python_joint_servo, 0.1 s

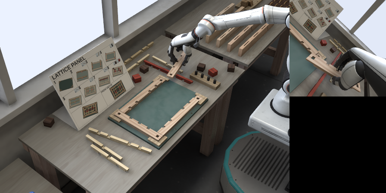R joints -17 6 107 -17 35 2, 636 183 82, 0 -2 -100, 98 20 0, 30, tips 20 40 176, 33 92 178, 9 92 178, -15 61 79, -31 59 72. Torso joints 324. Base. Camera -255 1600 1318, 47 -58 -67, -78 -62 0
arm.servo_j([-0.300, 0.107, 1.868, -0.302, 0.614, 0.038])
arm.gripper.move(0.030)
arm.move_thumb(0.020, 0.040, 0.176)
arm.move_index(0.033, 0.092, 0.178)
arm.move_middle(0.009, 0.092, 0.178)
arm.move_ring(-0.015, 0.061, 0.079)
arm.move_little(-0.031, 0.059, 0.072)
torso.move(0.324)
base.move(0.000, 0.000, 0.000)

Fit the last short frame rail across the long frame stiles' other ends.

arm.servo_j([-0.282, 0.103, 1.870, -0.051, 0.620, -0.328])
arm.gripper.move(0.016)
arm.move_thumb(0.022, 0.063, 0.170)
arm.move_index(0.032, 0.081, 0.175)
arm.move_middle(0.008, 0.083, 0.174)
arm.move_ring(-0.015, 0.062, 0.079)
arm.move_little(-0.030, 0.059, 0.072)
